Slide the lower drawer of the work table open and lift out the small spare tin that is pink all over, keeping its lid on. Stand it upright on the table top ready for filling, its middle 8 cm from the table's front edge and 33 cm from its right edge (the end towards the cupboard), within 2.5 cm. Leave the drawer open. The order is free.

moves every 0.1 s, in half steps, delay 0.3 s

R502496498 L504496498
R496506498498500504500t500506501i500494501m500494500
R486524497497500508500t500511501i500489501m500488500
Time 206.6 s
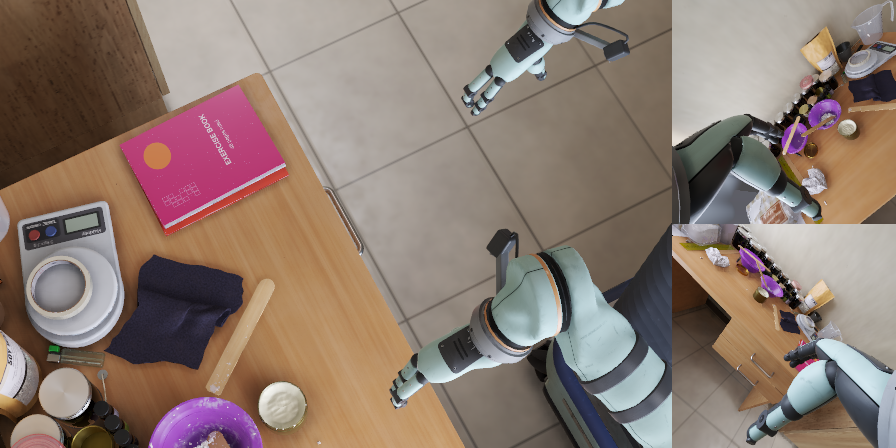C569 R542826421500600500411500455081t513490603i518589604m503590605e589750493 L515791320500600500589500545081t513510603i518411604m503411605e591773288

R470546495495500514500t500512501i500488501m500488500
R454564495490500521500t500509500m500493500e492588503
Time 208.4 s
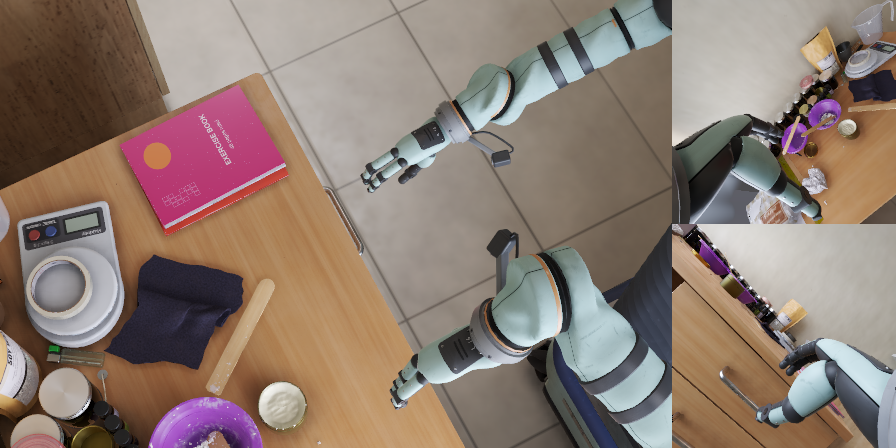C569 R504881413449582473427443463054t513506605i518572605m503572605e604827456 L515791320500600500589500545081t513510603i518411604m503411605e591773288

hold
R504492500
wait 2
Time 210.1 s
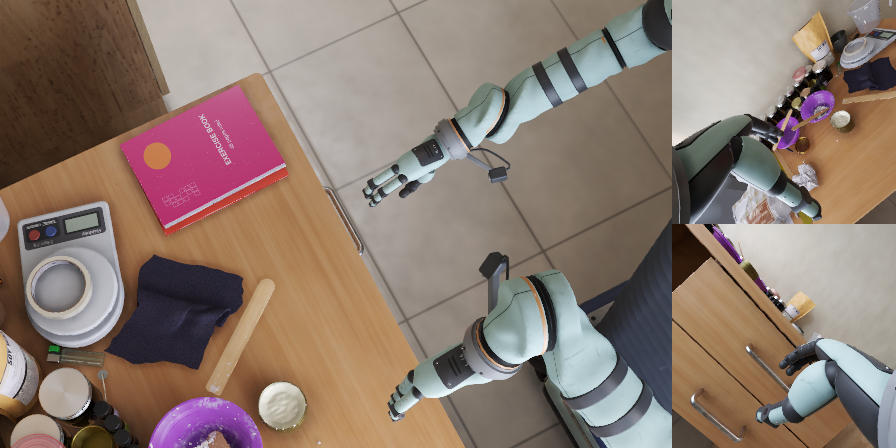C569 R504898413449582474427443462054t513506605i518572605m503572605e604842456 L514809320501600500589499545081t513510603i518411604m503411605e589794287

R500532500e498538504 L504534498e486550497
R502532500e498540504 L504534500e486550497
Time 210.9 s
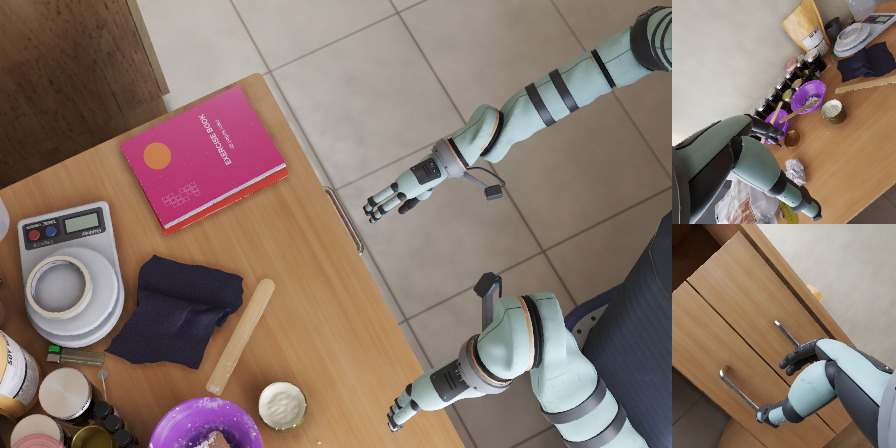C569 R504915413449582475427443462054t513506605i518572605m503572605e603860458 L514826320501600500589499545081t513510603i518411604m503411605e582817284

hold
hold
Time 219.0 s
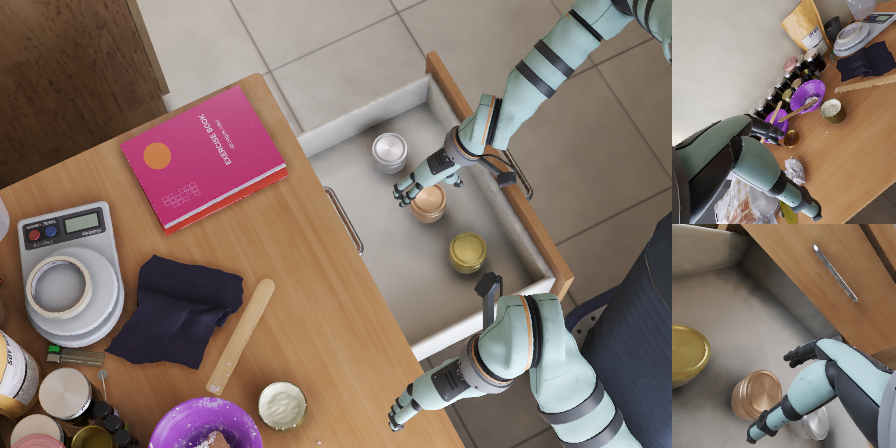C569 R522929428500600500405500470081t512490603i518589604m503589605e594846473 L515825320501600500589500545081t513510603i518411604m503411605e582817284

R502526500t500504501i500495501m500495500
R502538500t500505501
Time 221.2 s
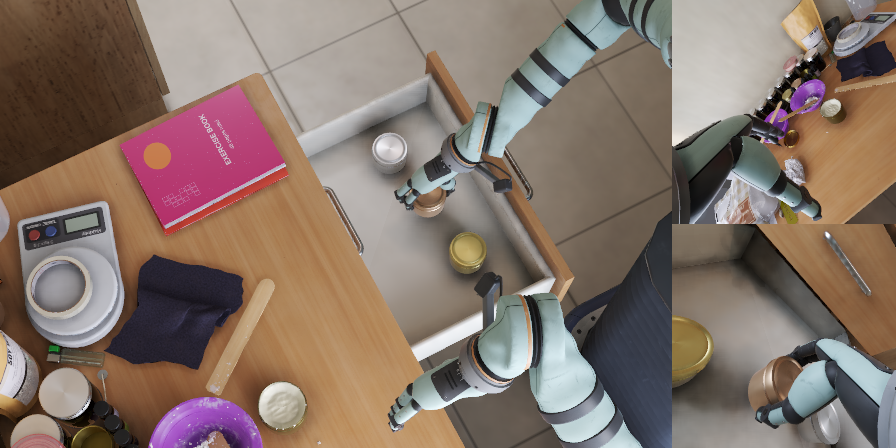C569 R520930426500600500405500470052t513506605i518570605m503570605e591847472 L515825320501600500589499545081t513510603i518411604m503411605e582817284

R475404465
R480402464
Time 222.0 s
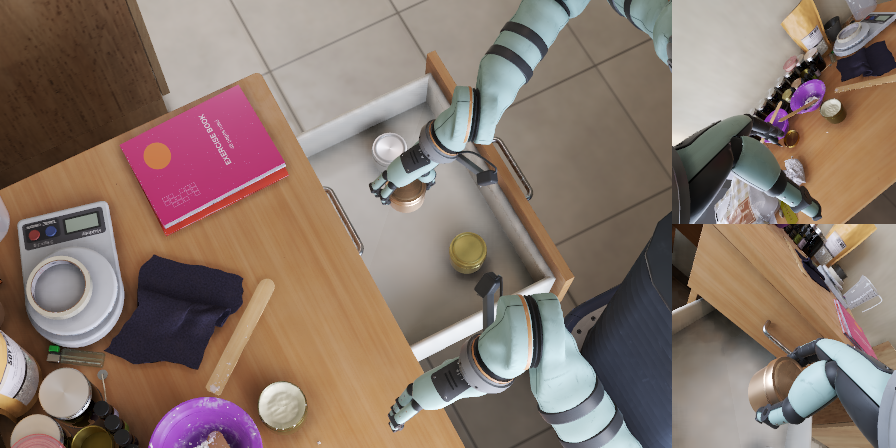C569 R509888411500600500405500470051t513506605i518569606m503570606e576833478 L515825320501600500589500545081t513510603i518411604m503411605e582817284

R478424462
R481442470
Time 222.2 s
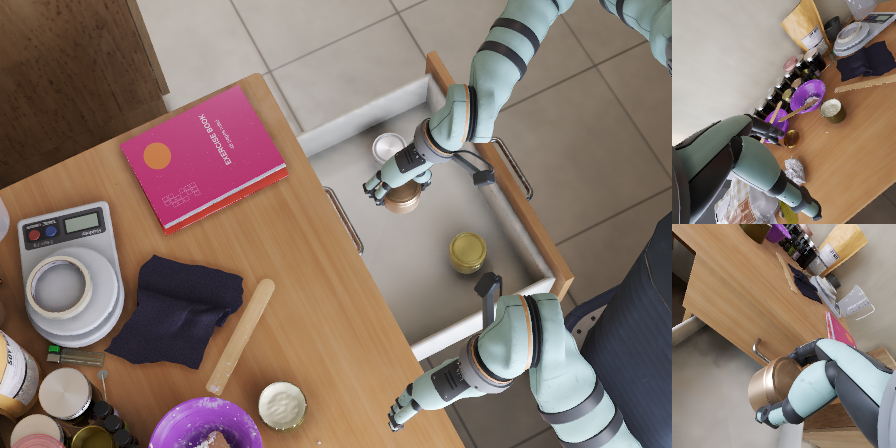C569 R507878407500600500405500470051t513506605i518569606m503570606e570830477 L515825320501600500589499545081t513510603i518411604m503411605e582817284

R486462480
R495480489
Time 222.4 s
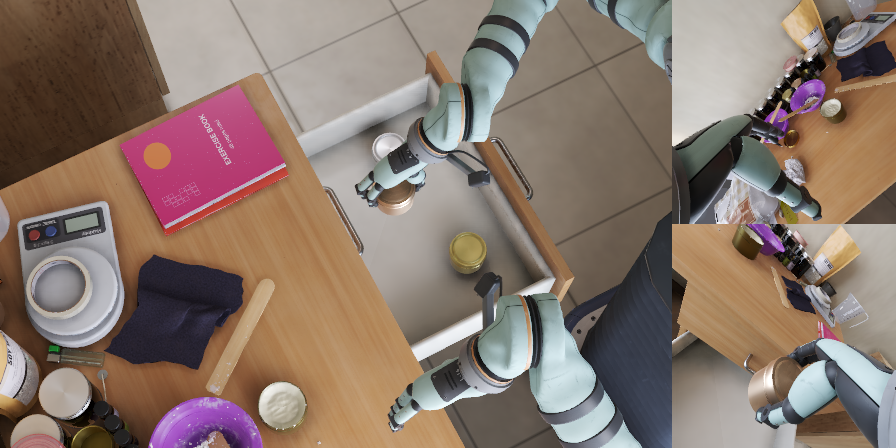C569 R504870403500600500405500470051t513506605i518569606m503570606e563827475 L515825320501600500589499545081t513510603i518411604m503411605e582817284

R500490496
hold
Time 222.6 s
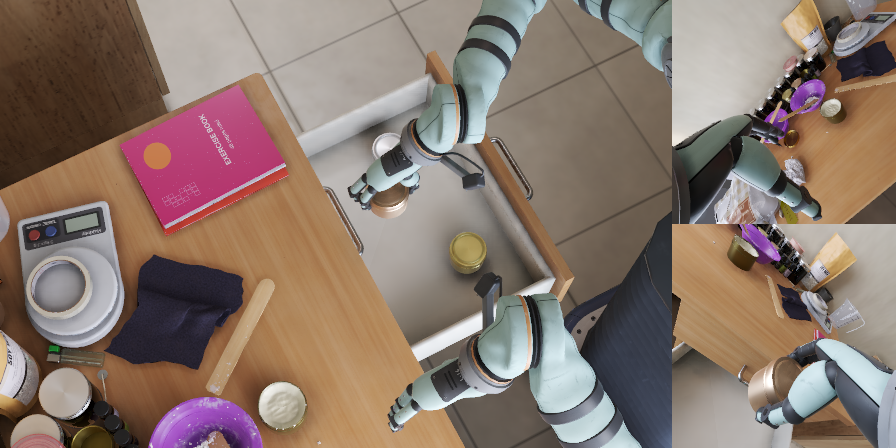C569 R502866400500600500405500470051t513506605i518569606m503570606e560826473 L514825320501600500589499545081t513510603i518411604m503411605e582817284

hold
R487496487
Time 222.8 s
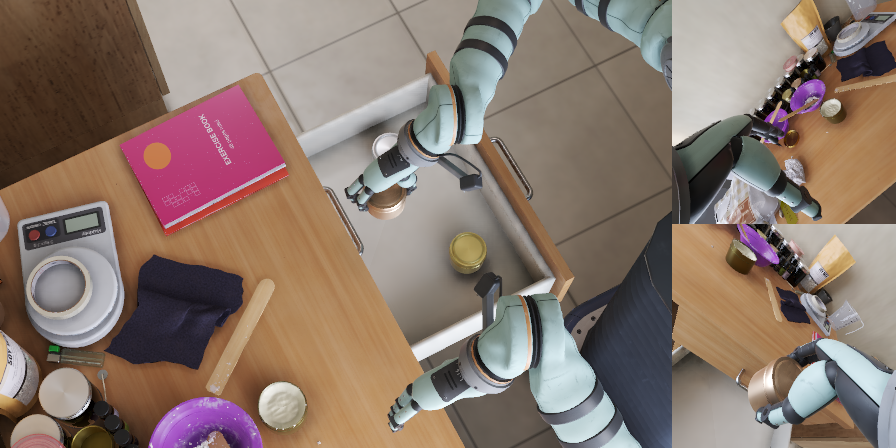C569 R502865400500600500405500470051t513506605i518569606m503570606e559825473 L515825320501600500589499545081t513510603i518411604m503411605e582817284

R471496473
R452494457
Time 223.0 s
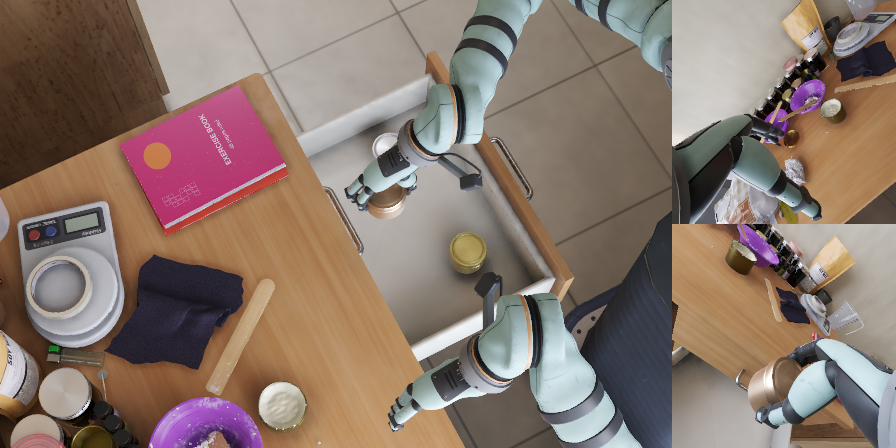C569 R502865400500600500405500470051t513506605i518569606m503570606e559825473 L515825320501600500589499545081t513510603i518411604m503411605e582817284

R436492443
R428492436
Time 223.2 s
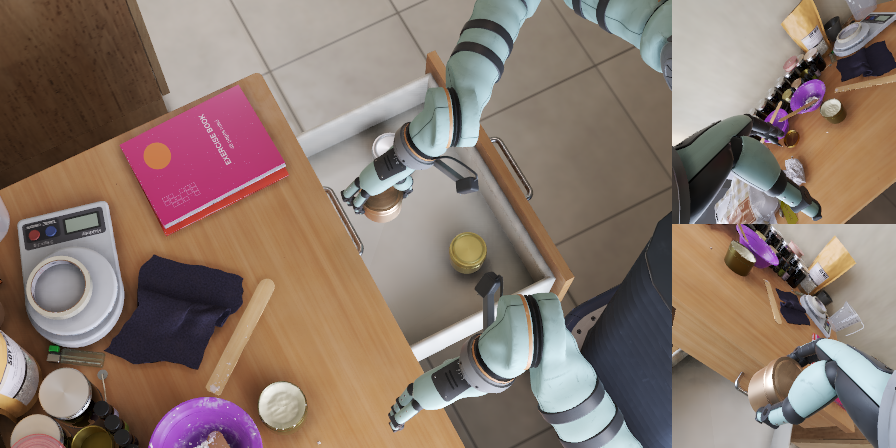C569 R499865398500600500405500470051t513506605i518569606m503570606e558826472 L515825320501600500589500545081t513510603i518411604m503411605e582817284

R426494434 L504496498
R432502439
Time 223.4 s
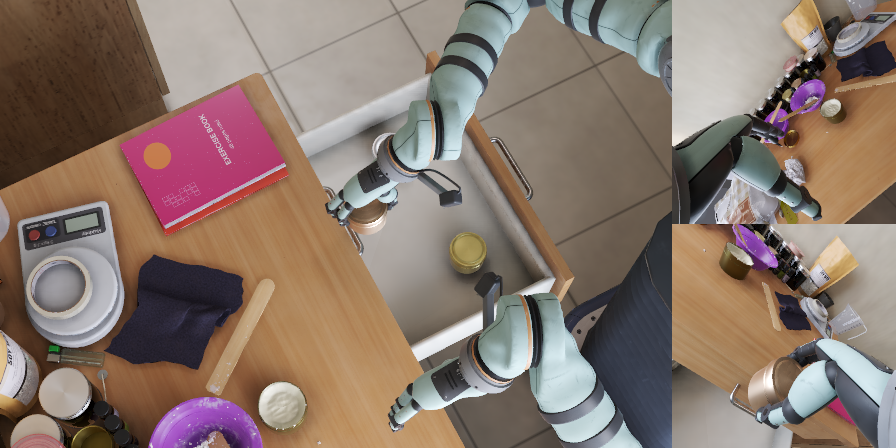C569 R493865393501600500405501470051t513506605i518569606m503570606e553828466 L515825320501600500589500545081t513510603i518411604m503411605e582817284

R445512448
R469528469
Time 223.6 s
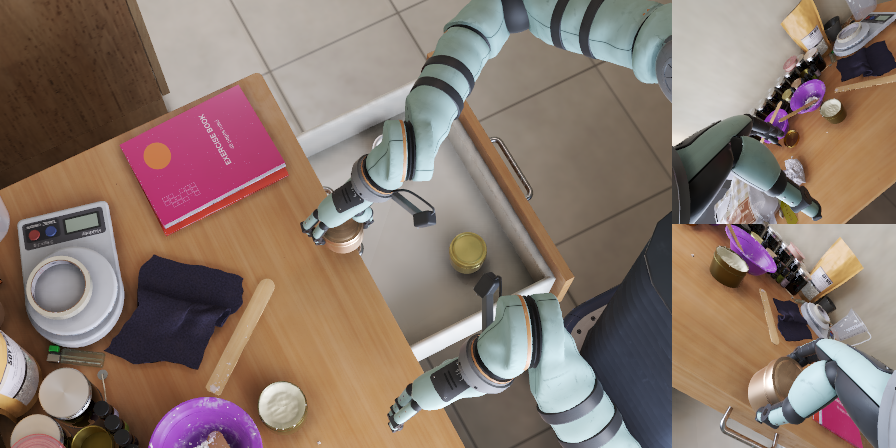C569 R482864384501600500405501470051t513506605i518569606m503570606e544831453 L514825320501600500589499545081t513510603i518411604m503411605e582817284

R489540489
R500532498
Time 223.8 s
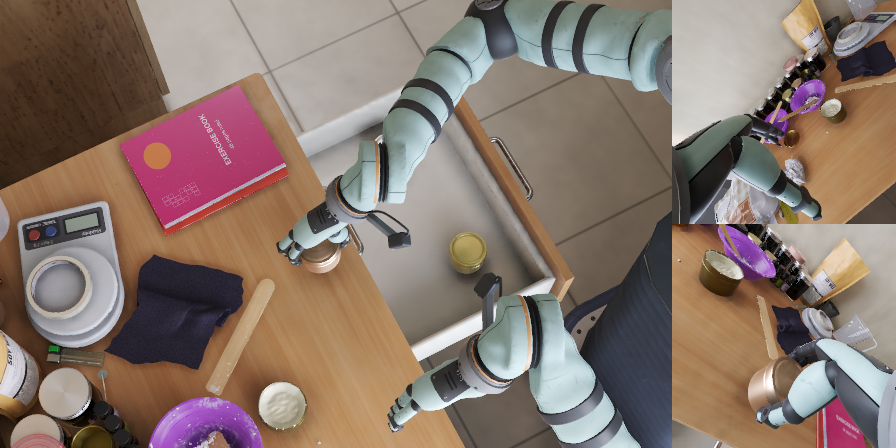C569 R476866378501600500405501470051t513506605i518569606m503570606e540833446 L514825320501600500589499545081t513510603i518411604m503411605e582817284

R502520500
hold
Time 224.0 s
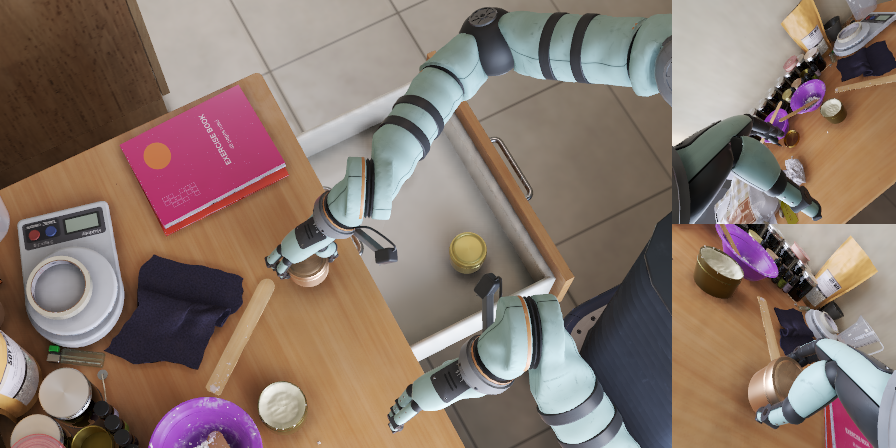C569 R474870376501600500405501470051t513506605i518569606m503570606e539834444 L514825320501600500589499545081t513510603i518411604m503411605e582817284

Rt499517499
hold
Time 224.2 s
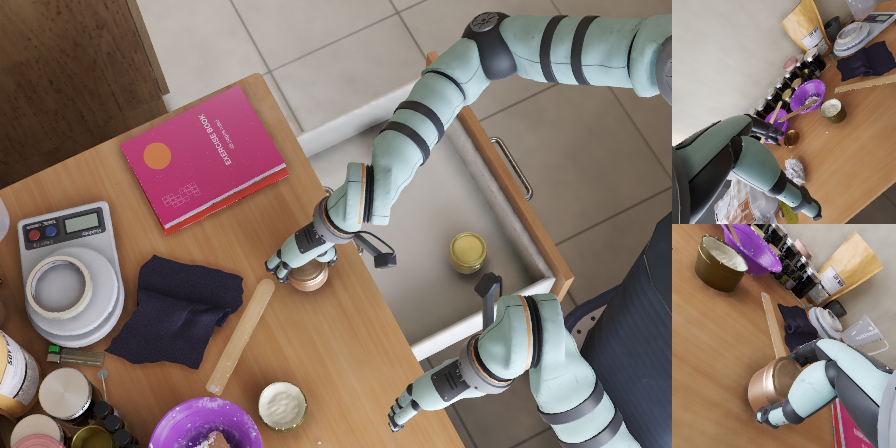C569 R474873376500600500405500470051t513506605i518569606m503570606e540836443 L515825320501600500589500545081t513510603i518411604m503411605e582817284

hold
Rt500509500i500495500m500496500
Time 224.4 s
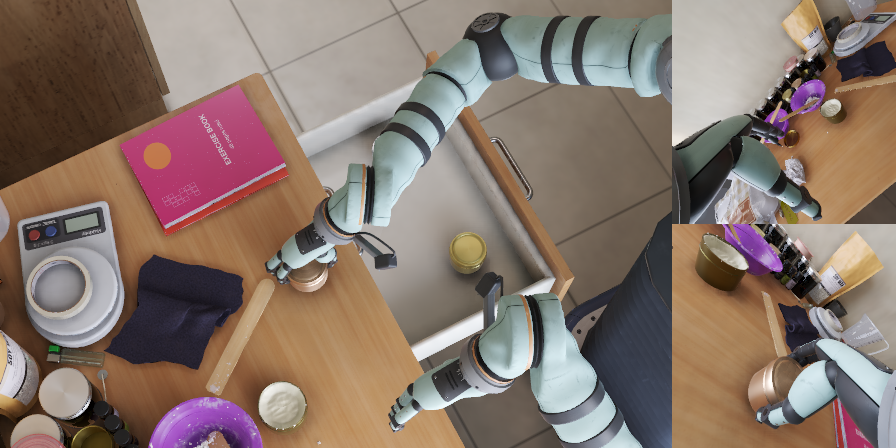C569 R474874376500600500405500470051t512506605i518569606m503570605e541836443 L515825320501600500589500545081t513510603i518411604m503411605e582817284

Rt501500500i500501500m500499500
R504498500t500499500m500501500
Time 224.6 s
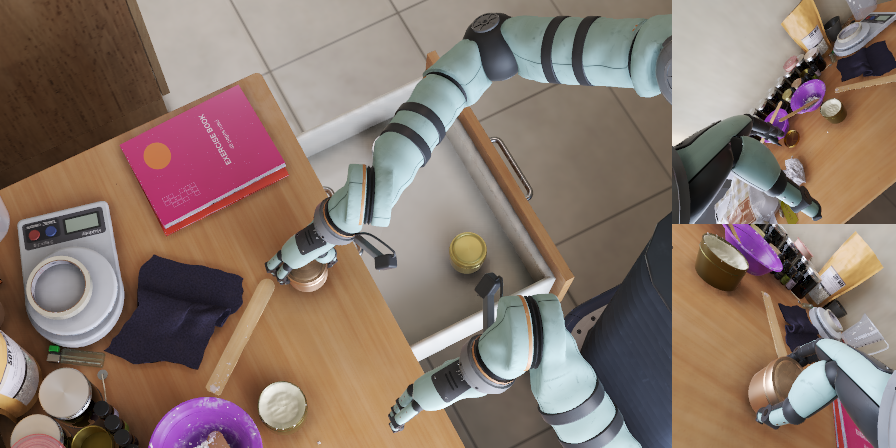C569 R474874376500600500405500470052t512505605i518569606m503570605e541836443 L515825320501600500589499545081t513510603i518411604m503411605e582817284

Rt500499500i500502500m500502500
Rt500499500i500502500m500502500
Rt500498500i500503500m500503500
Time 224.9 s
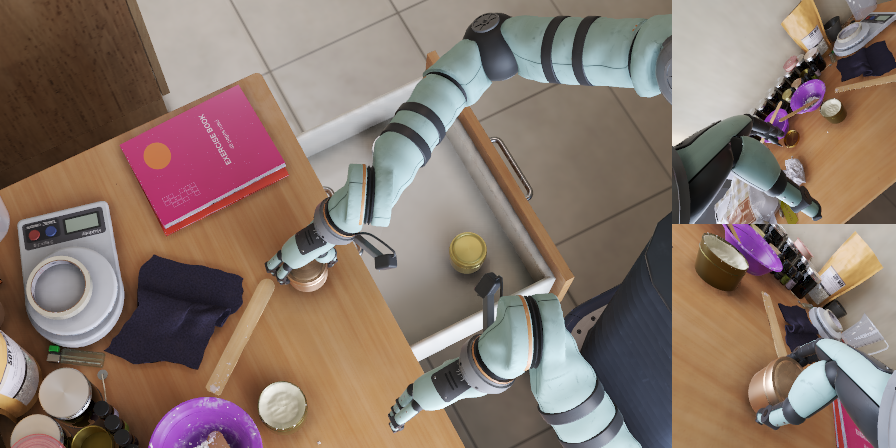C569 R474874376500600500405500470054t512504604i518570606m503570606e541836443 L515825320501600500589499545081t513510603i518411604m503411605e582817284

Rt500491500i500509500m500510500
R502492498t500488499i500513500m500513500
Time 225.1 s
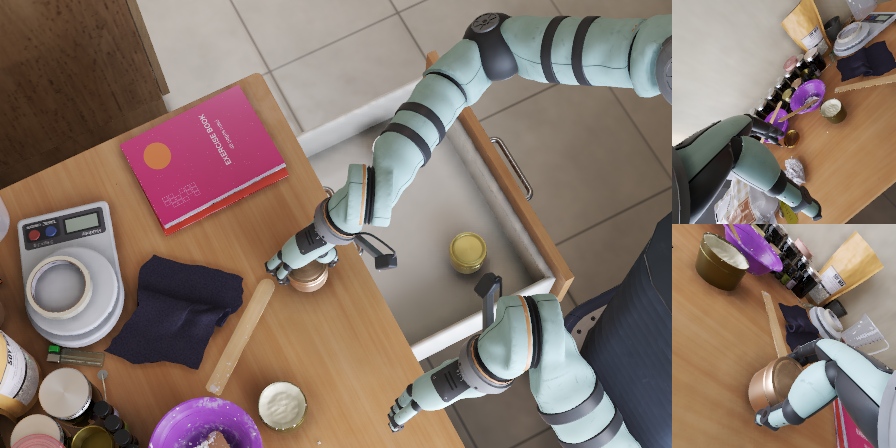C569 R474874376500600500405500470056t512503604i518572606m503572606e541836443 L514825320501600500589499545081t513510603i518411604m503411605e582817284

R502480498t500492500
R502462500
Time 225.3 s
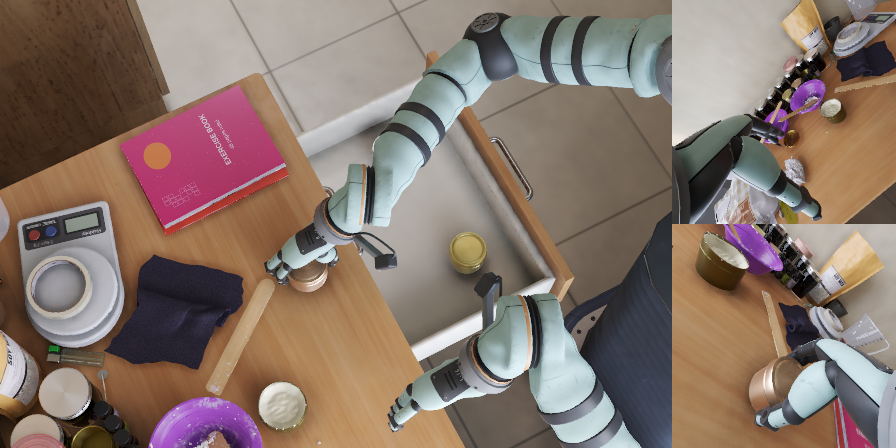C569 R474874376500600500405500470059t512502605i518574606m503574606e541836443 L514825320501600500589499545081t513510603i518411604m503411605e582817284

R502438500
R508422505
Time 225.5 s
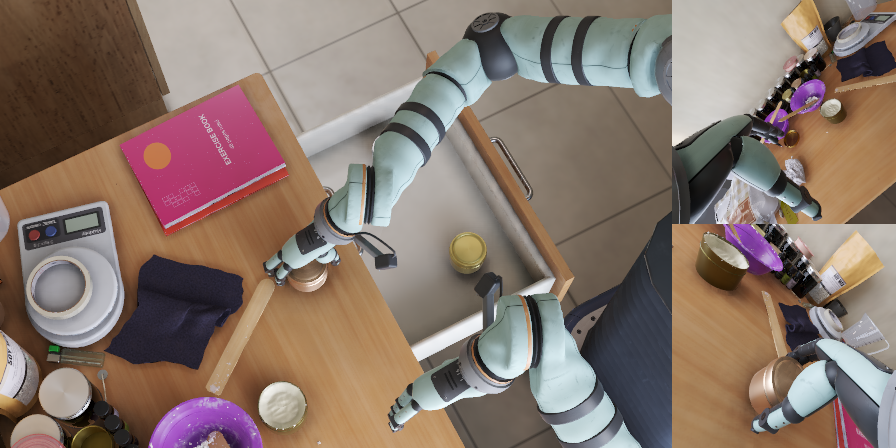C569 R474873376500600500405500470077t512493604i518584606m503583606e540836443 L515825320501600500589499545081t513510603i518411604m503411605e582817284

R524422519
R543432535
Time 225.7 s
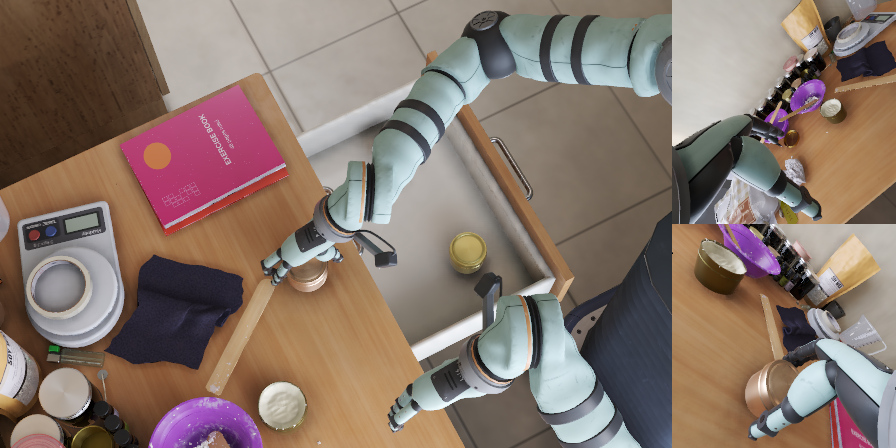C569 R474870376500600500405500470081t512492604i518586605m503585606e540835444 L514825320501600500589499545081t513510603i518411604m503411605e582817284

R552448544
R554464546
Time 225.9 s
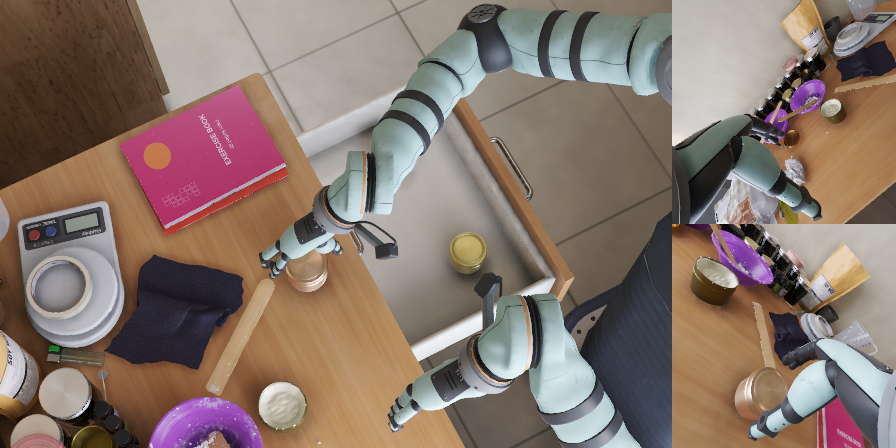C569 R475860377500600500405500470081t512492604i518586605m503586606e538829447 L514825320501600500589499545081t513510603i518411604m503411605e582817284

R542476537
R528484523e514492522
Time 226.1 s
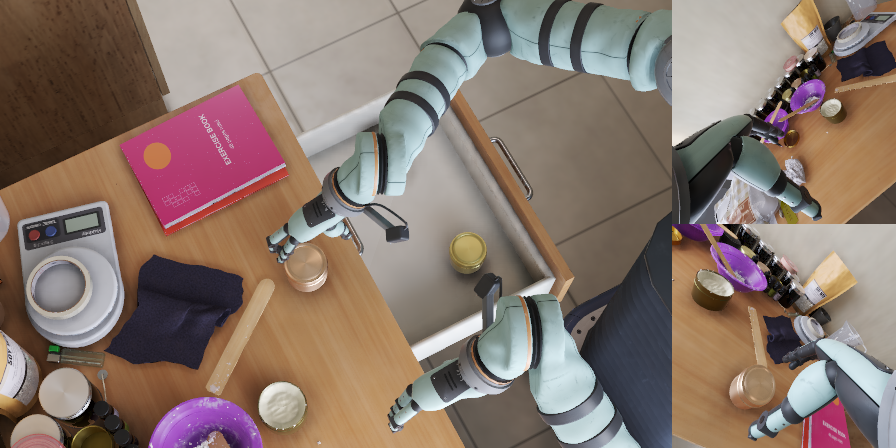C569 R479854380499600500405499470081t512492604i518586605m503586606e539828450 L514825320501600500589499545081t513510603i518411604m503411605e582817284

R513490509
R506496503
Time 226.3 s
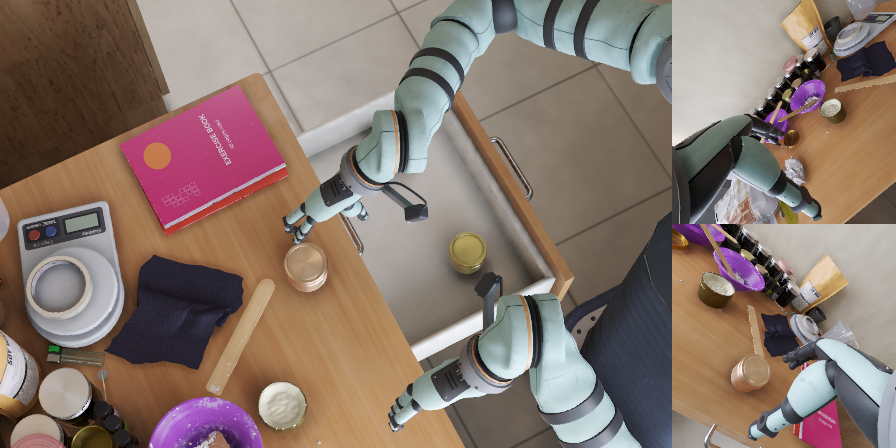C569 R484850386499600500405499470081t512492604i518586605m503586606e542824457 L515825320501600500589499545081t513510603i518411604m503411605e582817284

hold
hold
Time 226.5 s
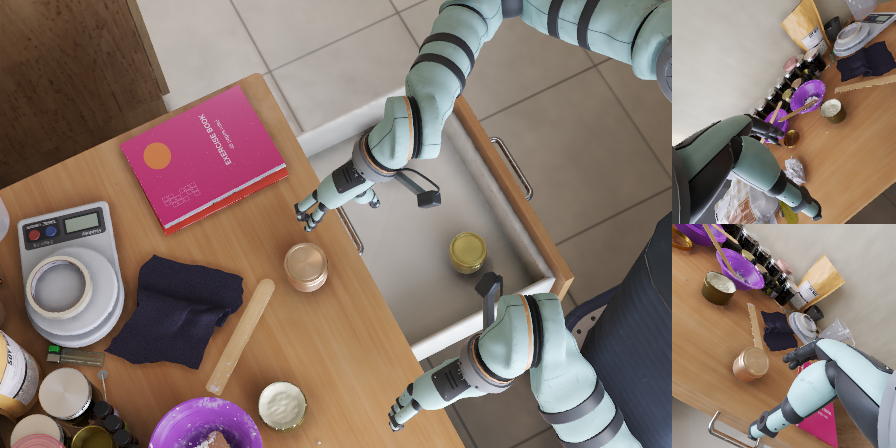C569 R487849388499600500405499470081t512492604i518586605m503586606e544823460 L515825320501600500589500545081t513510603i518411604m503411605e582817284

hold
hold
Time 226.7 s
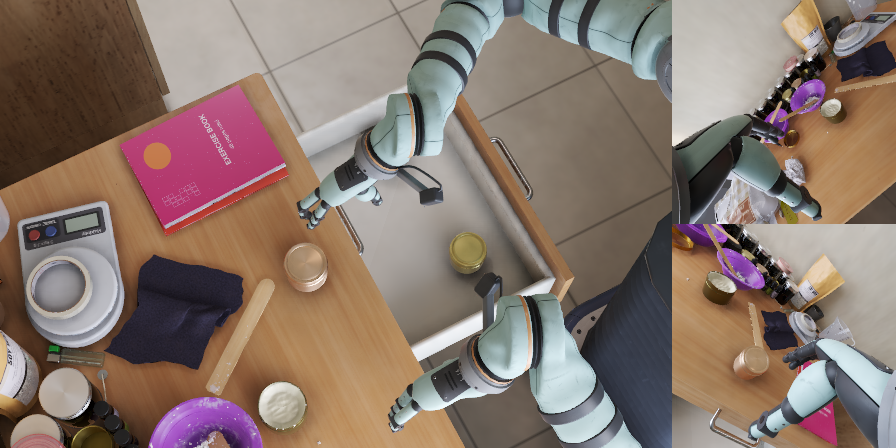C569 R488849389500600500405500470081t512492604i518586605m503586606e544823460 L514825320501600500589499545081t513510603i518411604m503411605e582817284

hold
hold
